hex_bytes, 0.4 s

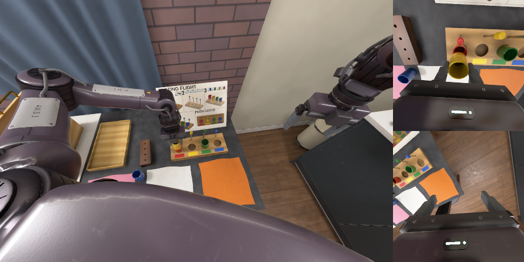R 352 345 234, 0 100 0, 97 0 -25, 110. L -109 614 329, 0 100 0, 99 0 11, 45. Base. Camera 751, 0 84 55, 100 0 0

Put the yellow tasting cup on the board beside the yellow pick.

80280B80380080080000083EACD876800800800A1D800800800
